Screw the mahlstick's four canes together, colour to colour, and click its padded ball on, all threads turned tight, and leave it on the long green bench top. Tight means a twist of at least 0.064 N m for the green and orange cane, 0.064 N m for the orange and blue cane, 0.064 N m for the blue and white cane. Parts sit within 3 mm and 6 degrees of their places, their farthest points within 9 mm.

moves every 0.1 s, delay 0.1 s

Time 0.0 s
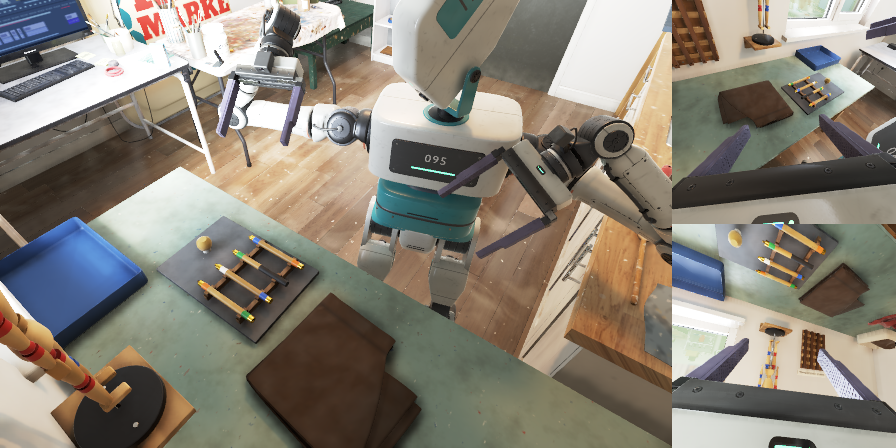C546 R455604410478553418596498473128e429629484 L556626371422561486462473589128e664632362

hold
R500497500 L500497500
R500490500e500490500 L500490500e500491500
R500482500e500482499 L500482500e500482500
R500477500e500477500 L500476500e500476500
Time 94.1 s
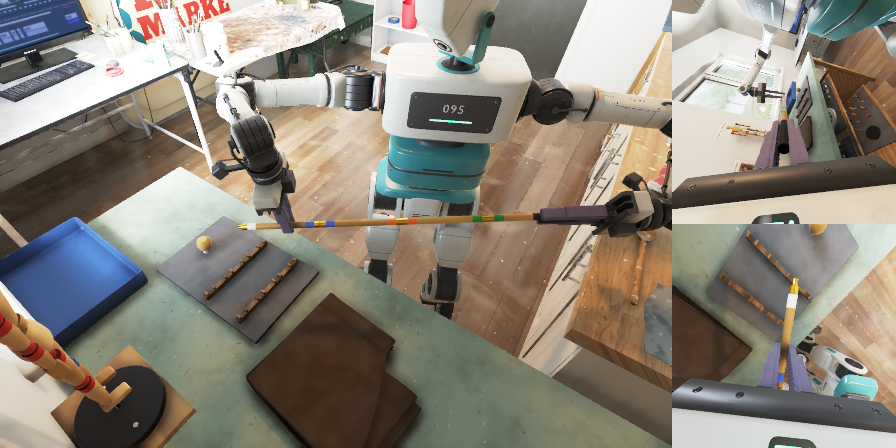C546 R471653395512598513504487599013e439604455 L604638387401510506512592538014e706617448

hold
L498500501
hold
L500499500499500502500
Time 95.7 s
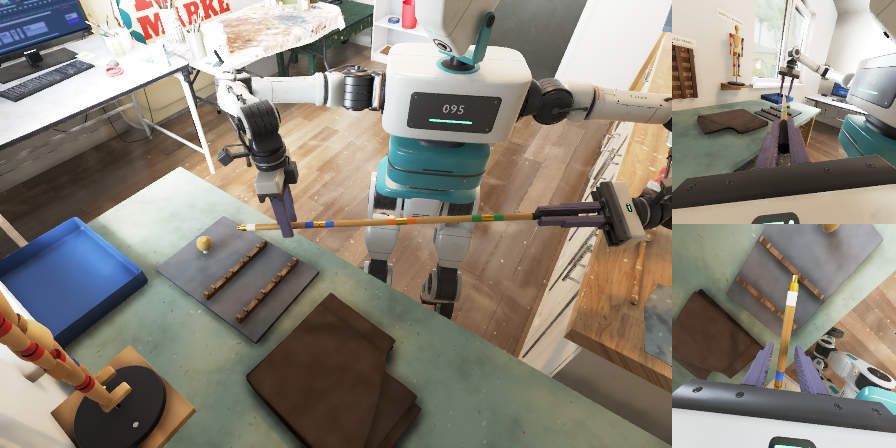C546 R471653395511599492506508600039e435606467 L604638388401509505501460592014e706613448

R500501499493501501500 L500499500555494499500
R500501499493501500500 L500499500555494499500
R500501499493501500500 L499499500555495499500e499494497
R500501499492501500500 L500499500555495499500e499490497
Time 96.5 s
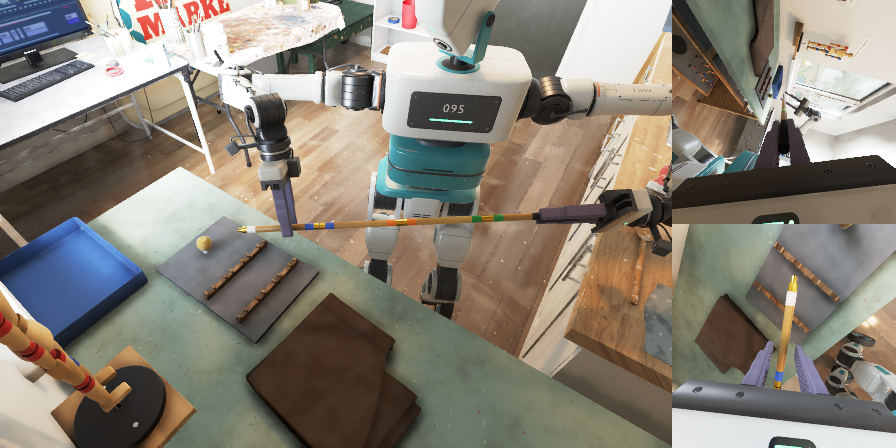C546 R471654394510595469508530595039e433610480 L604638387401511504488413452014e705604447

R500501499493501501500 L500499500555495498500e487462486
R500501499492501500500 L500500500555495498500
R500501499492501500500 L499500501555495498500
R500500498493501500500 L500499500555495498500
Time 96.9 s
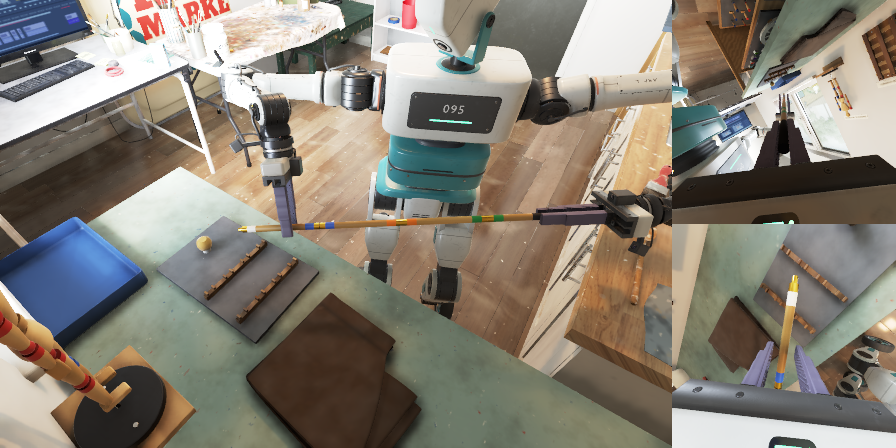C546 R471655393508590457509543590039e433613488 L604638387401511505494488401014e698586439

R500500498493500500500 L500499500555495498500
R500501499493500500500 L500499500555495499500e477473482
R500500499492501500500 L500500500555494499500
R500500499492501500500 L500500500555495498500
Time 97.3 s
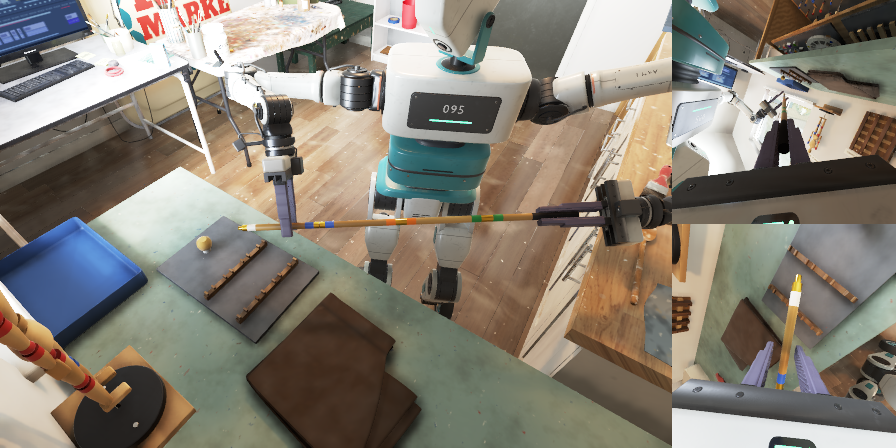C546 R471655392507585448510551586039e434614493 L604637387401511506502558418014e690577433

R500500499493501500500 L500500501553495498500e485489489
R500499499495501500500 L500500500543496499500e494496495
R500499500496500501469 L500499500531497500500e502502500
L500499500517499501500
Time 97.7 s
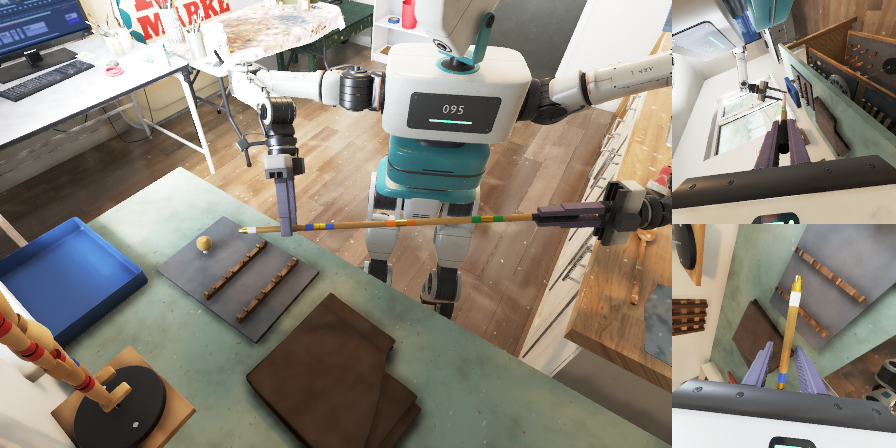C546 R471655392506580440511559580039e435615499 L604638387401511506510598480014e683571428

R500500500499500500500
hold
L500499500500499502500
L500500501500500501500
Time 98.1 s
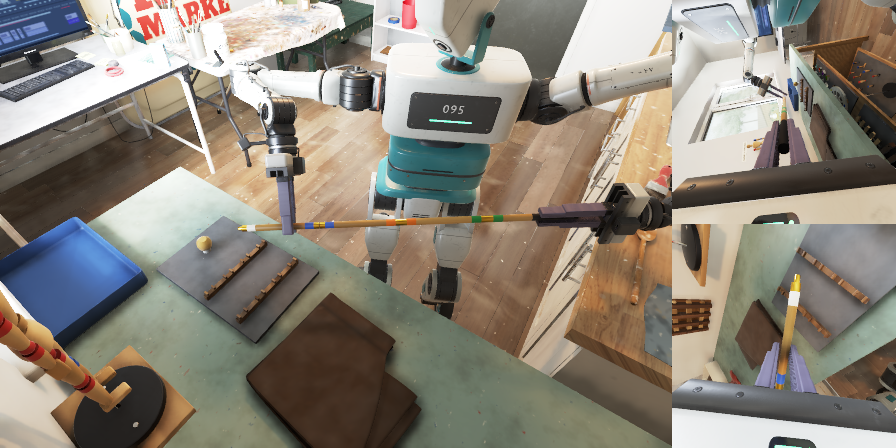C546 R471655392506578438511561578014e435616500 L604638387401510506510599495014e683572428

hold
hold
hold
R500500500502500500500 L500499500489502502500
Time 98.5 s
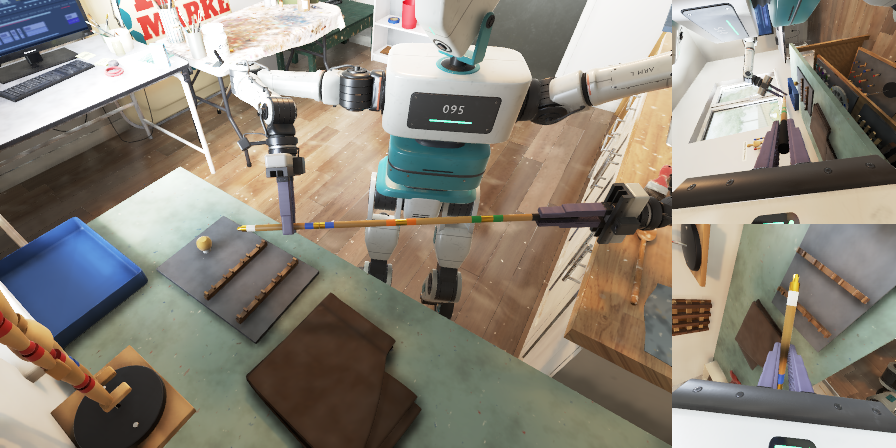C546 R471655392506578438511561578013e435616500 L604638387401510506510599495014e683572428

R500500500504500500500 L500499500475503502500
R500501500505499500500 L500499501461504503500
R500501501506499500500 L500499501451505504500
R500500501507500500500 L500499501446506505500
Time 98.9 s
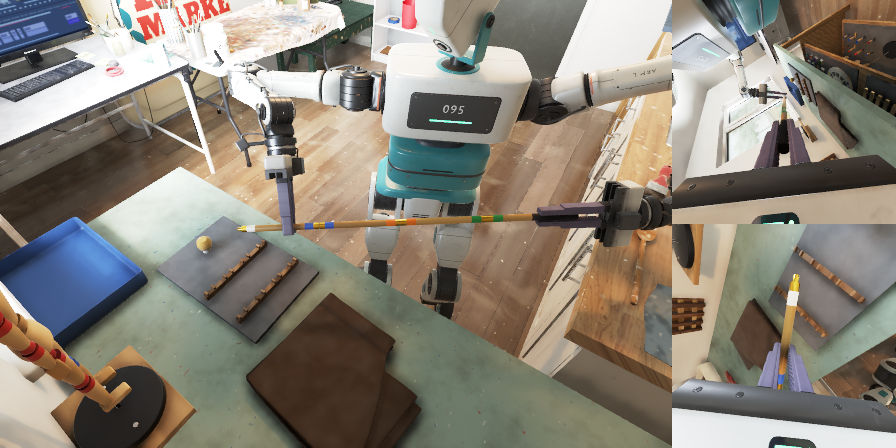C546 R471655392507582443510556582013e435615497 L604638387401511506507588453014e688575431

R501500501508499500500 L501499500445506505500
R500501501508499500500 L500499500445506505500
R500501501508500500500 L500499501446506505500e517531513
R500500501507499500500 L500499501446506505500
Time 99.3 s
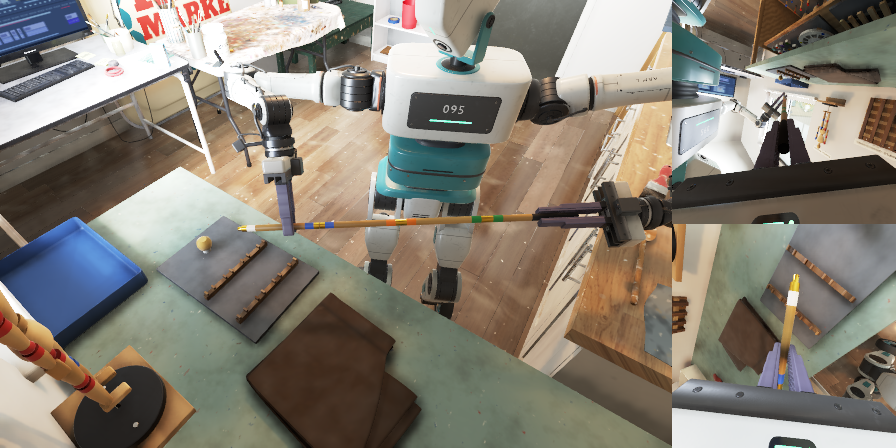C546 R471655392508588453510546588013e434613491 L604638387401511506497524403014e698588439

R500500501507499500500 L500499501445507505500
R500501501507499500500 L500499501445507505500
R501501500508499499500 L500499502446507505500
R501500501508499499500 L500498502446507505500
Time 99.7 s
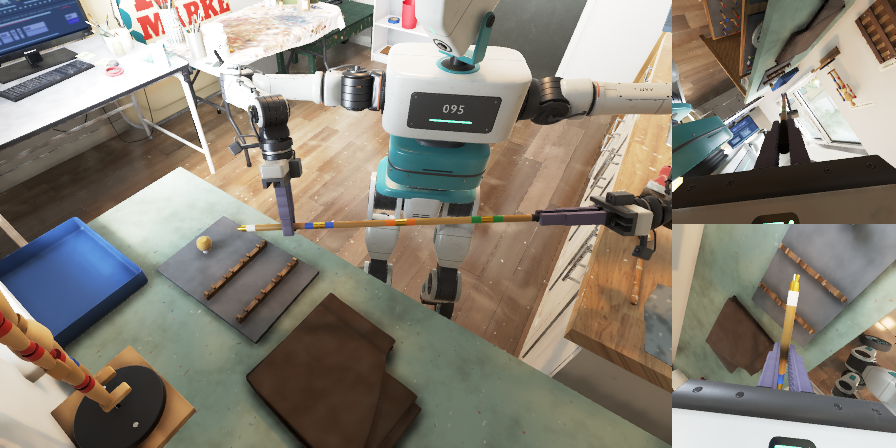C546 R471656393509592463509536593013e433612484 L604638387401511506489445417014e704603444

R501500501507499500500 L501499503446507505500
R501500501507499500500 L501499504446507505500
R500500501507499500500 L500499504445507505500
R500500501507499500500 L500499503445507505500
